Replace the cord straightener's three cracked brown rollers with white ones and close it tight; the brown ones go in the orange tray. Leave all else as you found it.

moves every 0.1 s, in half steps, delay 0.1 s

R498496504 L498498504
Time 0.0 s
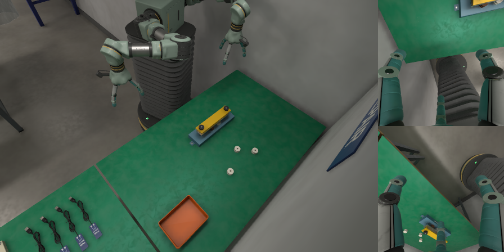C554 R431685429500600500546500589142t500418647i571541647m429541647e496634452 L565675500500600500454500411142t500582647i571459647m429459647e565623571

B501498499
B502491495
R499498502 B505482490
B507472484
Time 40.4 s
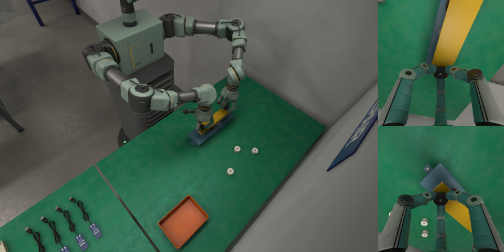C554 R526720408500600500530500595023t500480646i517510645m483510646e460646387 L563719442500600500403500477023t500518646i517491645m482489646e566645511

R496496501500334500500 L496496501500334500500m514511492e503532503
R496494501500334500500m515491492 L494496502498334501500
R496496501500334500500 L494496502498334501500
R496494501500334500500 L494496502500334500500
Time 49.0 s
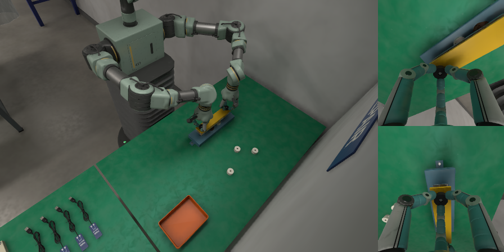C554 R526719407500600500464500593023t500480646i516509646m482510646e460644388 L563719442500600500437500422024t500518645i518491646m482489646e566647511

R498494501500334500500 L494496502500332500500i484506492m514511492
R497494503500334500500 L494496502500334500500
R497494503500334500500 L494496502500334500500
R497494503500334500500 L494496502498334501500i482506491
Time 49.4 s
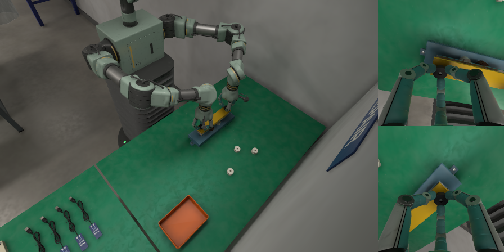C554 R526719407500600499407500536023t500480646i516509646m482510646e461641388 L563719442500600500516500401023t500518646i519491646m483490646e566651512

R496494501501334502500 L494496502498334501500
R496494501501334502500 L494496502498332501500
R496494501501334502500 L494496502500332500500
R494494502500336500500 L493496501500332500500
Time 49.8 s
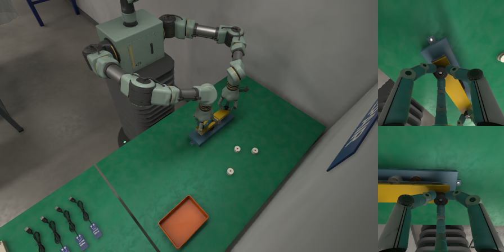C554 R527719407499600500411499455023t500480646i516509646m482510646e461640389 L563719442500600499584499446023t500519646i518491646m482491646e566656513

R494494502502336499500 L493496501500334500500e496542493
R494494502502334499500 L493496501498334501500t501489495i483505493m514508493
R493494501501334502500 L493496501498334501500
R494494500500334500500m515492492 L493496501500334503500
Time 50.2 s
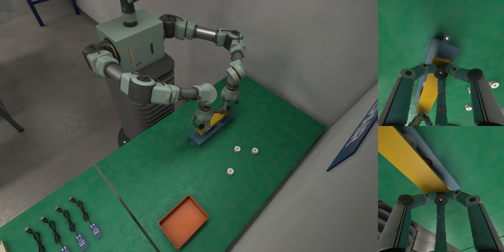C554 R527719408500600500474500403023t500480646i516509646m482510646e461638389 L563719442501600499596500526024t500519646i518491646m482491646e566661513

R494494500500334500500 L493496501500334503500
R494494500500334500500 L494496500500334503500
R494496500500334500500 L494496500500332500500
R496496498500360500500 L496494498500358500500
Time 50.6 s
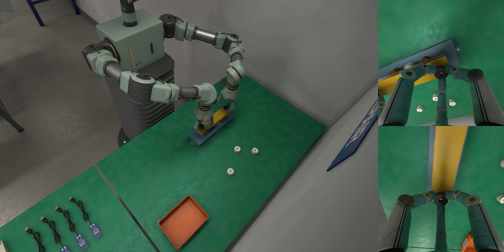C554 R526719408500600500554500416023t500480646i516509646m483510646e461637390 L563719442500600499545501589024t500519646i516490646m480492646e565667512

R497494500500404500500 L496492498500402500500
R497492500 L496490498t501489495i486507493m517506492
R497492500
Rt500507497i490497496m510494496
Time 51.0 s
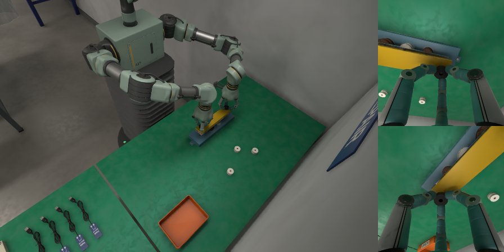C554 R527718408500600500583500445023t500480646i516509646m483510646e461636390 L563718442500600500505500600024t500519646i516490646m481492646e565669512

L496494501
Rm510494495
hold
hold
